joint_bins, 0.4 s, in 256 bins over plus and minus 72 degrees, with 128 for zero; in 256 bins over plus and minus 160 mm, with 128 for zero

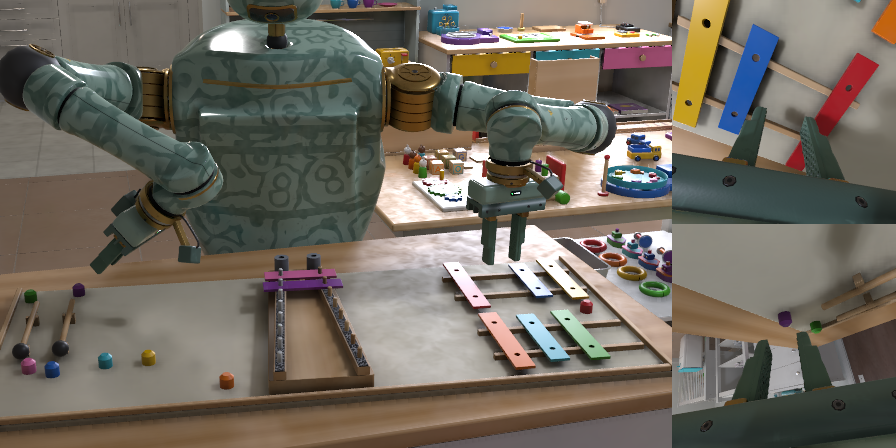R joints 125 26 -122 103 -130 143 -55, 448 -256 933, -27 -65 -71, 92 -39 0, 27. L joints 83 72 -60 121 137 -129 -68, 433 341 925, -1 -1 -100, 31 -95 1, 36. Torso joints 221. Base. Camera 1719 7 1456, -94 6 -35, 6 100 0

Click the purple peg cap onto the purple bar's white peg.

128 128 128 128 128 128 128 62 117 138 135 124 121 135 91 83 128 128 128 128
